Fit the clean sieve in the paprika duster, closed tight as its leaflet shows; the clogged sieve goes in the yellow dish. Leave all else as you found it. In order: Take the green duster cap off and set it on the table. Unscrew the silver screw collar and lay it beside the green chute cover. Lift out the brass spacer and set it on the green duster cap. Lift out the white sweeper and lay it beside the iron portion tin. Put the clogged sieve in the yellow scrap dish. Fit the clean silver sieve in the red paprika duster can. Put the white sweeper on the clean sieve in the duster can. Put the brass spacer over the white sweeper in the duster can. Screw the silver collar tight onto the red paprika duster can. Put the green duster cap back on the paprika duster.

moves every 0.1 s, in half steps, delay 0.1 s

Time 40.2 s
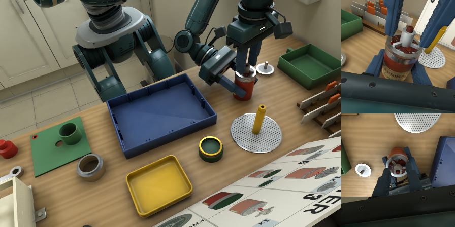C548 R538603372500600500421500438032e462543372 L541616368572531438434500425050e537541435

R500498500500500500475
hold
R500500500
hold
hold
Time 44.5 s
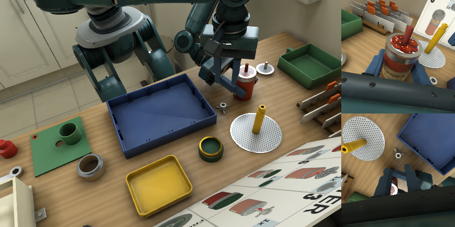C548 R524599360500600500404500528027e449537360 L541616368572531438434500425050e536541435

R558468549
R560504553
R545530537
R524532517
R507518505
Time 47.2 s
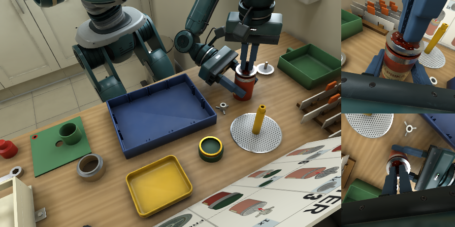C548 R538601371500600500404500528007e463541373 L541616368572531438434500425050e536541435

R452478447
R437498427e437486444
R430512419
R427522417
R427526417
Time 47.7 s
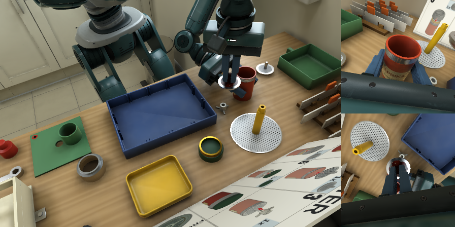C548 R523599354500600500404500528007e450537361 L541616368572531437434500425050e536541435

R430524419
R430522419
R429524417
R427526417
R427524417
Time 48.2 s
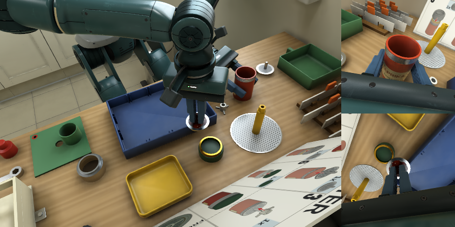C548 R503605331500600500404500528007e432541350 L541616368572531437434500425050e537541435

R429524417
R430524419e459510488
R432522420e467510491
R445516436e472510496
R460514455
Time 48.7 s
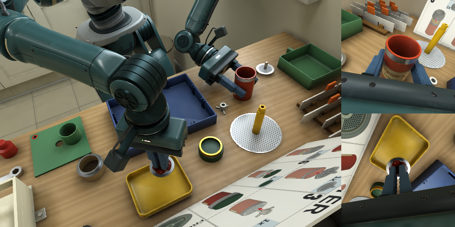C548 R484612309500600500404500528007e420545346 L541616368572531438434500425050e536541435

R479506476
hold
R500500500
hold
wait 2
R511518506
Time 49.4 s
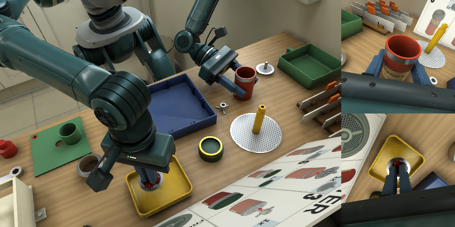C548 R480613305500600500404500528007e417546345 L541616368572531438434500425050e537541435

R522536508
R517540504
R505534503
R500518500
R500506500
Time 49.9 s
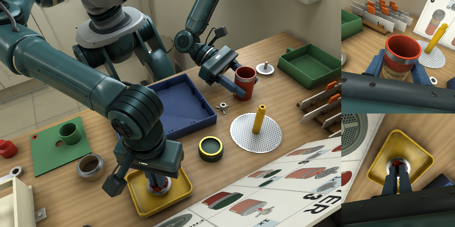C548 R483621306500600500404500528007e421550346 L541616368572531438434500425050e537541435

hold
hold
R500504500500500500512
hold
hold
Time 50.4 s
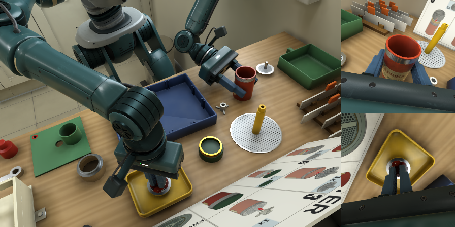C548 R483622306500600500404499528013e421550346 L541616368572531438434500425050e537541435

hold
R500486500
R500462500
R503440505502502498500
R511426512505508497500
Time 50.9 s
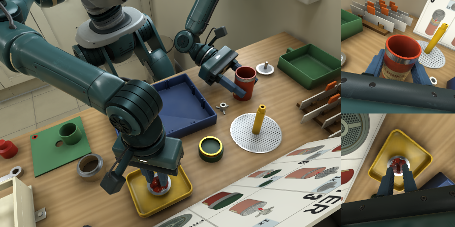C548 R483616306500600500404500528019e421549346 L541616368572531438434500425050e537541435

R530426524510512498507
R554436544511514496500
R571456556511516496500
R579478563511516496500
R584492566511516496500
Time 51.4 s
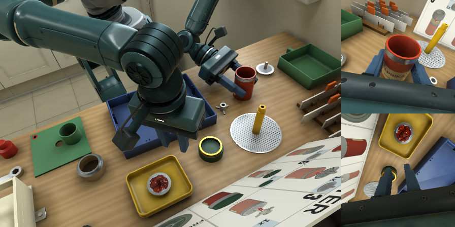C548 R496600317504600509409500540026e426542348 L541616368572531438434500425050e537541435

R586498566511516496500
R584500568511516494500
R581500571510514492500
R577500574510514492500e544500525
R574500576511516494500
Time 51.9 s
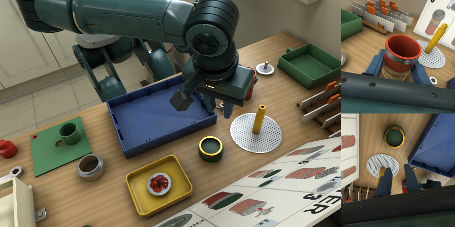C548 R519600336512598518416500554026e442544355 L541616368572531438434500425050e537541435

R572498579509516494500
R569500583509516492500
R565500586509516492500
R562498587510516492500
R558498590510514490500
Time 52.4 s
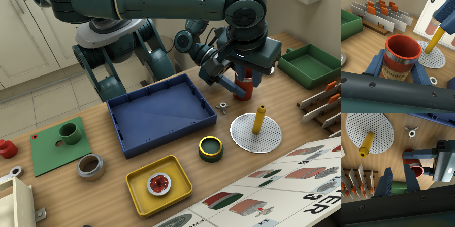C548 R538599359521595524425500566026e452544362 L541616368572531438434500425050e536541435

R554500591508514490500
R552502591509516492500
R553504593508516490500
R550518590508516490500
R546538580508516490500
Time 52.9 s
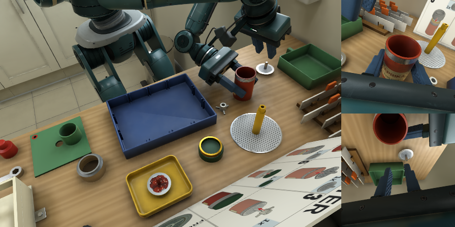C548 R553600384533590527436500577026e459546368 L541616368572531438434500425050e536541435

R535552560506514491500
R519556533505512493500
R509544512503508495500
R502522502
hold
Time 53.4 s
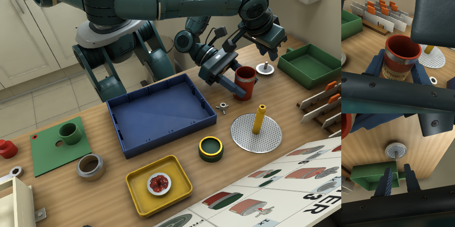C548 R560613396541587528444500583026e463553372 L541616368572531438434500425050e536541435

hold
hold
R498520502
R498540502e505514505
R498540502
R500526500
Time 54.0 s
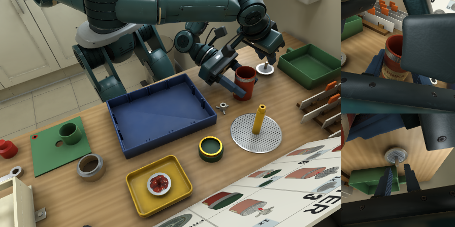C548 R559617396541587528444500583026e463555373 L541616368572531438434500425050e536541435

R500514500
hold
hold
R500500500500500500474
hold
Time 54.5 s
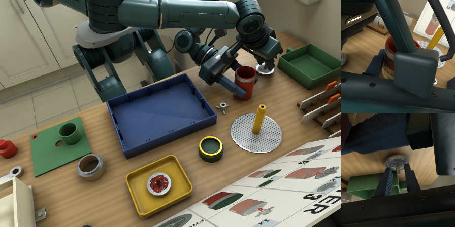C548 R559621396541587528444500583026e463556373 L541616368572531438434500425050e536541435

hold
hold
hold
hold
hold
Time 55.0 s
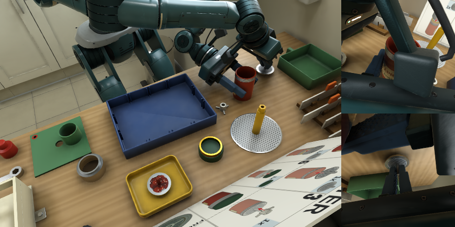C548 R559621396541587528444500583007e463556373 L541616368572531438434500425050e536541435

hold
R500490500
R500474498
R496452482
R494438464
R491432447
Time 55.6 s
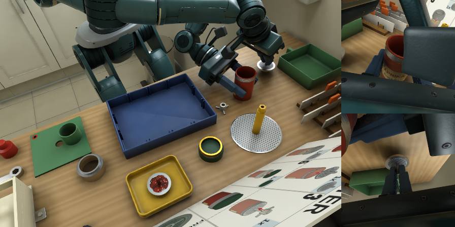C548 R559615395542587527444500583007e462553372 L541616368572531438434500425050e536541435

R488432435
R481430430
R470432435
R456432446
R444434459
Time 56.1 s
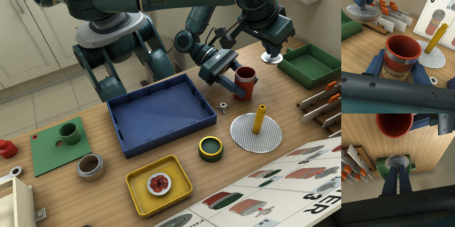C548 R554596378542587527444500583007e456545365 L541616368572531438434500425050e536541435

R430444470
R424464479
R439516484
R461566490
R483576496
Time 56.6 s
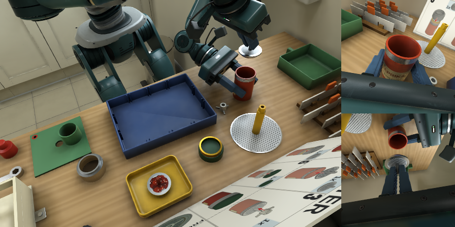C548 R537586369542587527445501583007e439539354 L541616368572531437434500425050e536541435

R496558499
R500532500
R500510500
hold
hold
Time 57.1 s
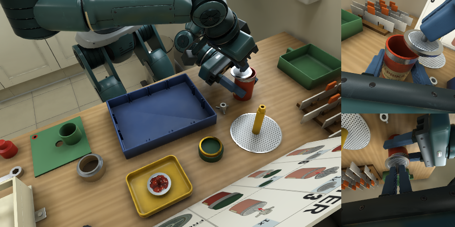C548 R535599369541587528444500583007e437545352 L541616368572531438434500425050e537541435

R508500507
R515502513
R518502517
R515502515
R510506508
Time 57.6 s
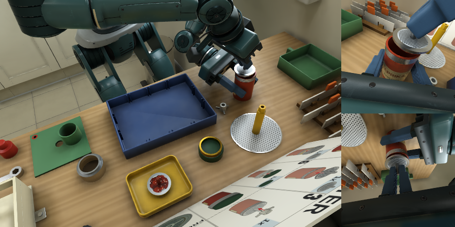C548 R538599371541587528444500583007e439545353 L541616368572531438434500425050e536541435

R502512502
R500516500e500504500
R500516500e498500500
R500508500
hold
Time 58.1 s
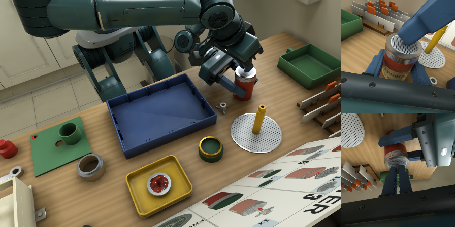C548 R538602372542587528444500583007e441546354 L541616368572531437434500425050e537541435

hold
R500504498500500500512
hold
hold
hold
R500484500
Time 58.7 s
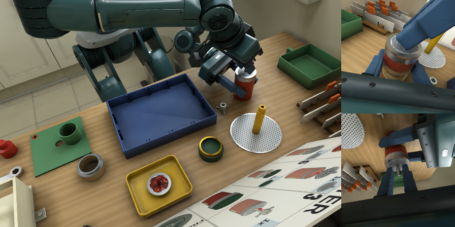C548 R538603372542586528444500583019e441546354 L541616368572531438434500425050e537541435

R500460502
R486448491495488505500
R461454471487470517500
R444482459479458525513
R439524452473452526500
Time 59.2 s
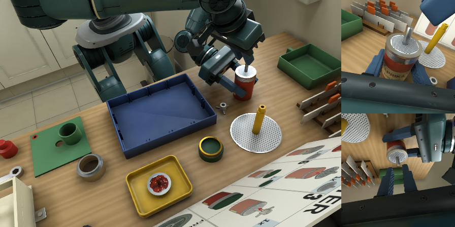C548 R534593369534590528436500577019e441541354 L541616368572531438434500425050e537541435

R450564457469448525500
R469594472464446524500
R486598484465452520500
R494582493472462512500
R497550497483476506500
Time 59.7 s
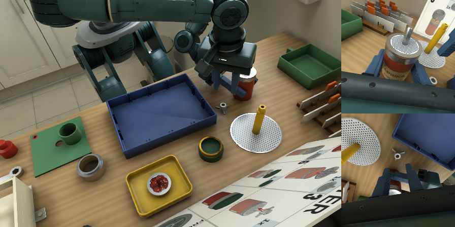C548 R523611360503600508408500538032e447544358 L541616368572531438434500425050e537541435

R500522500493490504500
hold
R500500500
hold
R500508498
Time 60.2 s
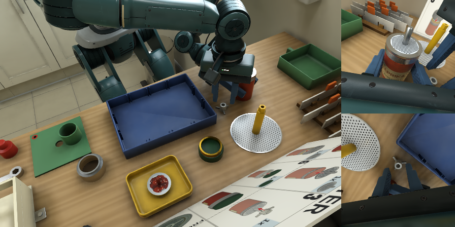C548 R523617359500600500404500528032e450546360 L541616368572531438434500425050e537541435

R498522498
R498528498
R500526498
R500518500
hold
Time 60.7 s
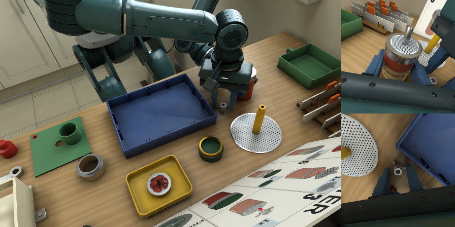C548 R523623359500600500404500528032e450549360 L541616368572531438434500425050e537541435

hold
R500500500500500500475
hold
hold
hold
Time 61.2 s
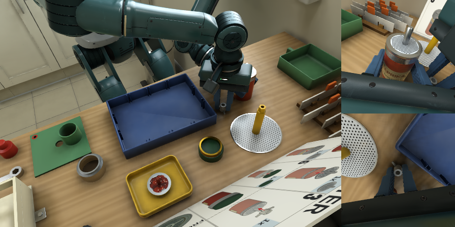C548 R523624359500600500404500528016e450550360 L541616368572531438434500425050e537541435

hold
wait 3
R500488500
R500472500
R500446500
R500424500e492452500
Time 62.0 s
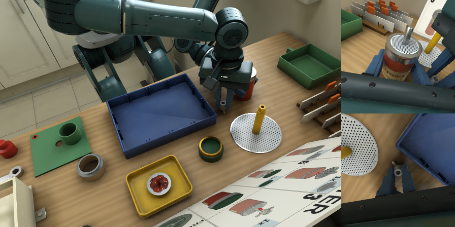C548 R523621359500600500404500528015e450548359 L541616368572531438434500425050e537541435

R500410502
R503406503500500500500
R508404510
R520412518
R543446538
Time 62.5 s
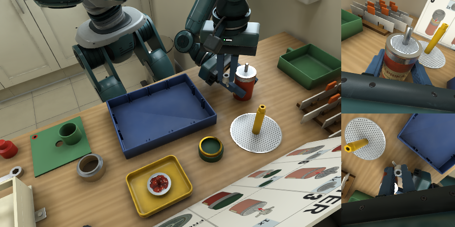C548 R524597360500600500404500528015e449535361 L541616368572531438434500425050e537541435

R561482555
R558518551
R542534536
R522530518
R507516505
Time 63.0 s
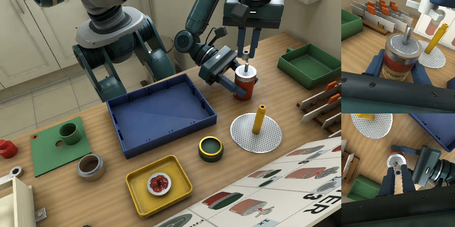C548 R537593371500600500404500528015e462536373 L541616368572531438434500425050e536541435

hold
hold
hold
R500502498
R499504496
R499512496
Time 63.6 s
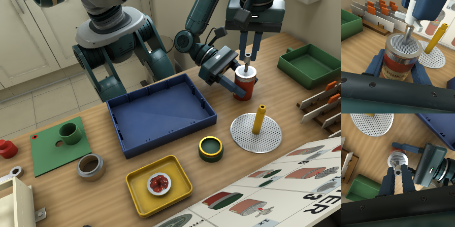C548 R538595372500600500404500528015e462537373 L541616368572531438434500425050e537541435

R500520498
R500522500
R500522500
R500522500
R500522500
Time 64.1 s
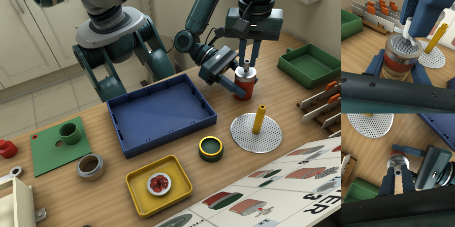C548 R537600371500600500404500528015e462540373 L541616368572531438434500425050e537541435

R500514500
hold
hold
R500502500500500500512
hold
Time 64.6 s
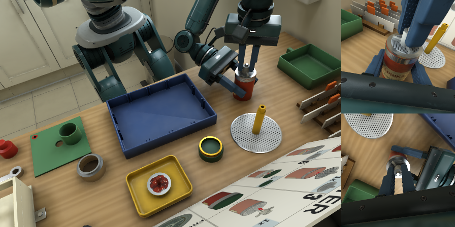C548 R537603371500600500404500528016e462541372 L541616368572531438434500425050e537541435

hold
hold
R500486502
R500464502
R491458488500490500500
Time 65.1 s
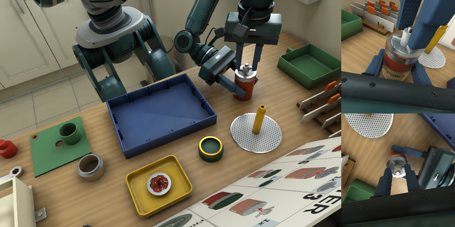C548 R537601371500600500404500528027e462541372 L541616368572531438434500425050e537541435

R478474462500476500500
R465500440500464500537
R458522429500456500500
R457536425500454500500
R457540423500454500500
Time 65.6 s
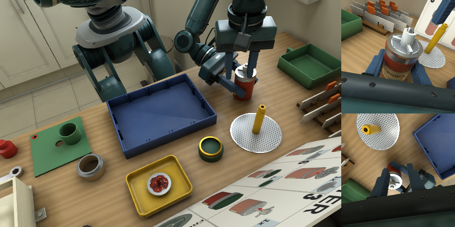C548 R529600358500600500400500498041e455539365 L541616368572531437434500425050e537541435

R455540424500454500500
R455538424498454500500
R457538423498454500500
R457540423498454500500
R461536433498460500500
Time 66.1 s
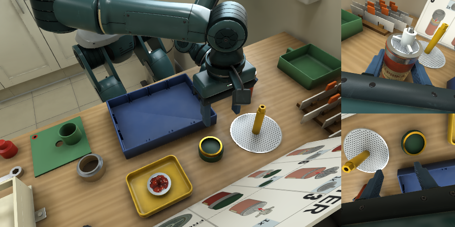C548 R517611337500600500410501456064e446546357 L541616368572531438434500425050e537541435

R469526449500470500500
R481514469500480500500
R493506487
R499502496
hold
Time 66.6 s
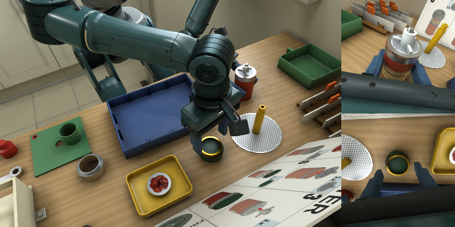C548 R512616327500600500421501439064e442550354 L541616368572531438434500425050e537541435

hold
R502520500
R504536499500500500473
R502528500
hold
R500500500
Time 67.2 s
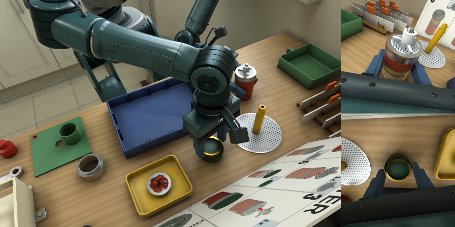C548 R512621327500600500421500439051e443553355 L541616368572531438434500425050e537541435

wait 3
R502498502
R502488502
R503474505
R510456520e502468502
R521444541
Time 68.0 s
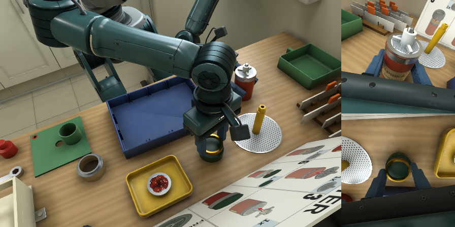C548 R513618327500600500421501439050e443551355 L541616368572531438434500425050e537541435

R533440560
R540446573
R543450577
R545452578
R546450580
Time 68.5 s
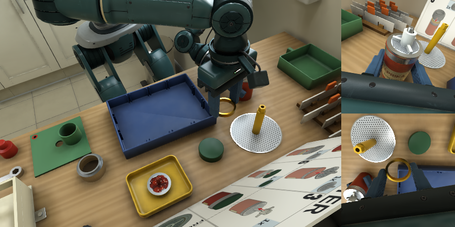C548 R522603343500600500421500439050e448542359 L541616368572531438434500425050e536541435

R545452578
R546454580
R543464579
R537500566
R528536547
